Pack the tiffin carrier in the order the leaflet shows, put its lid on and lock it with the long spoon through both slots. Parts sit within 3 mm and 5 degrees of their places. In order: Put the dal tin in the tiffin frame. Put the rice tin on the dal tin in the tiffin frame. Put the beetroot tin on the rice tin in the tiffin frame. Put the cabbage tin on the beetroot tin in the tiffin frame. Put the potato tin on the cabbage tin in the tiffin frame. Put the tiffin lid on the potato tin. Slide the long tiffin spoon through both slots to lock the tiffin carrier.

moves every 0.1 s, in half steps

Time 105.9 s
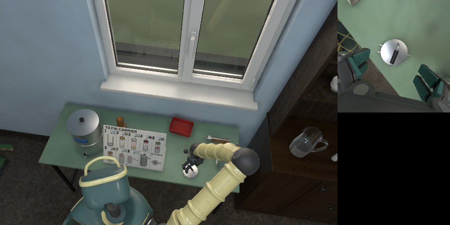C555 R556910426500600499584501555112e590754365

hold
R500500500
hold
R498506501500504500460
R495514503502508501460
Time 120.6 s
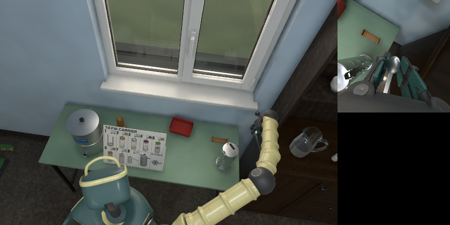C555 R657866470498598521600501506029e612777352

R537502488501518498500e502502501
R523502494500510500500e500504500
R509502496
hold
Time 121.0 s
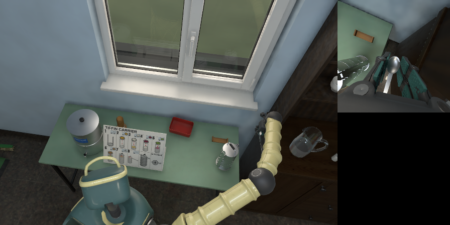C555 R665867468500598521600501494029e613779352

R498498499501500498500
hold
hold
R497498503
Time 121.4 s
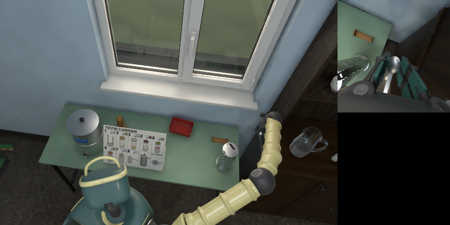C555 R665867468501598521600500494029e613778352

hold
R498498501500504500500
R498498499500510500500
R498498501500522500500
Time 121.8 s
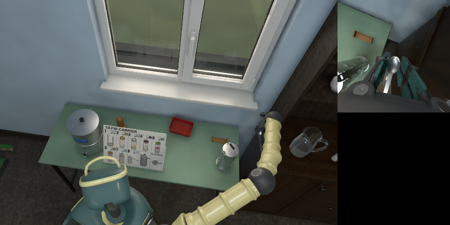C555 R665867468502598521600500491029e612778352

R498498501500534500500
R498498501502548499500
R496498501502558499500
R496498501502562499500e466462530
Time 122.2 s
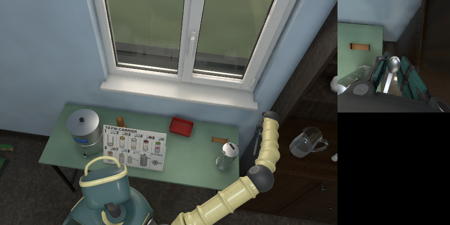C555 R665867468509598520591500458029e609773354

R497500503501564498500
R497502503501560498500
R497502503501554498500
R498502501501544498500
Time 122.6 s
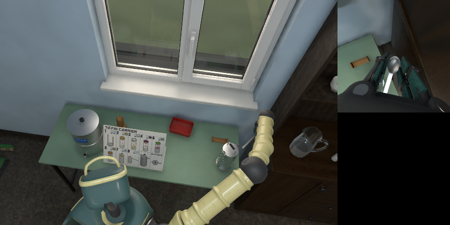C555 R664867469517597516568500426029e601767361

R498504501501532498500
R498506501500520500500
R497512503500510500500
R498516501
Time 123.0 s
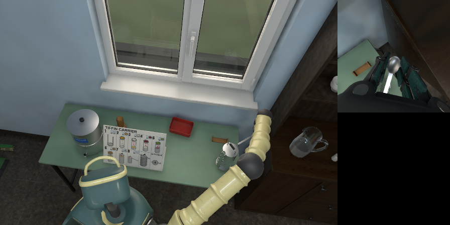C555 R664869469521597512550500413029e598766365

R498516499
R498510499
hold
R501498502
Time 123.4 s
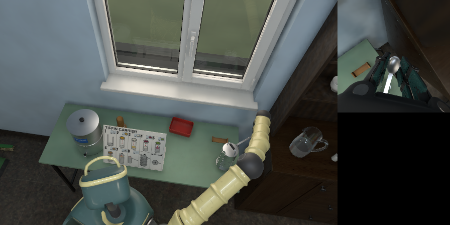C555 R664872469521597512550500413029e599767366

R510498503
R513498506
R516500509
R514502508
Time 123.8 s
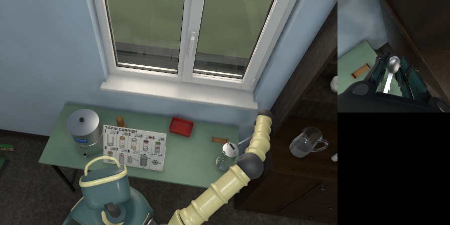C555 R667872470521597512550500413029e600770367

R510504507
R505506506
R501514502
R498518499
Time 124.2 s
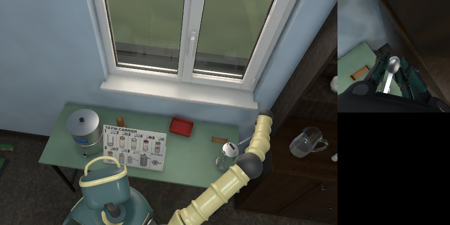C555 R668873471521597512550500413029e600773368

R498516499
R498508499
R496502499
R493500496
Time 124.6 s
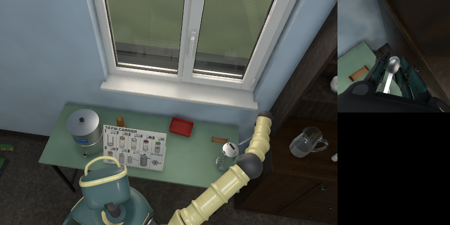C555 R668876471521597512550500413029e600774368

R491498495
R489498495
R487498494e492486500
R485500494
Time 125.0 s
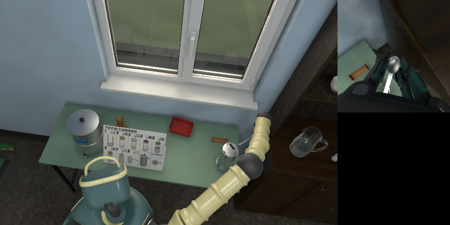C555 R666876470521597512550500413029e600771367

R485498494
R488498492
R492498493
R493500494
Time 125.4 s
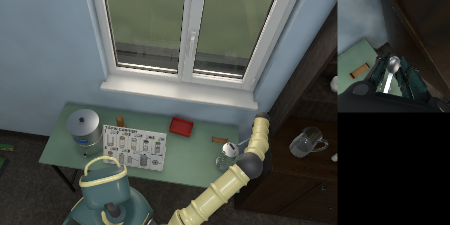C555 R664876469521597512550500413029e599769366

hold
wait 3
R498498501
hold
R498498501
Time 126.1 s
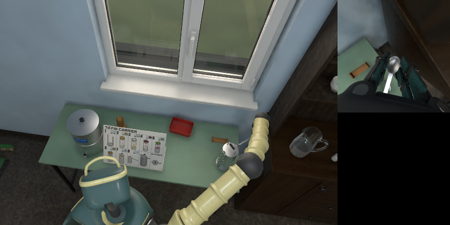C555 R663876469521597512550500413029e599768366

hold
hold
R487498494
R475498486
R462496479
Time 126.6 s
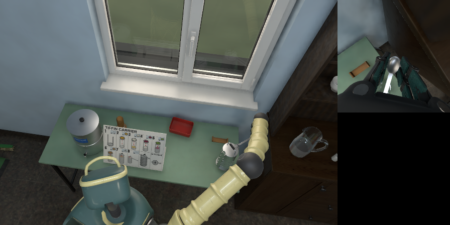C555 R662876468521597512550500413029e598766365

R455496475
R452498471
R452500471
R452498471
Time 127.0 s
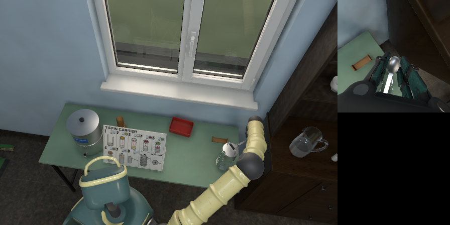C555 R651876462521597513550500413029e595758361

R454498472e480464490
R461498478
R466498482
R468500482
